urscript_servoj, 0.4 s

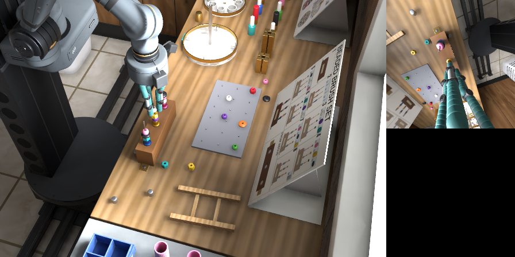R joints 62 -56 20 108 -16 62 47, 468 -174 139, 0 0 -100, -94 -34 0, 16. Torso joints 672. Base. Camera 838 -956 1122, -19 59 -78, 96 29 -2
servoj([1.0809, -0.9719, 0.3439, 1.8771, -0.2878, 1.0827, 0.8252])
rq_move(223)
set_torso([0.672])
set_base([0.000, 0.000, 0.0000])

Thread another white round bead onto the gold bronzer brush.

servoj([1.0850, -0.9775, 0.3587, 1.8942, -0.2736, 1.0403, 0.8382])
rq_move(192)
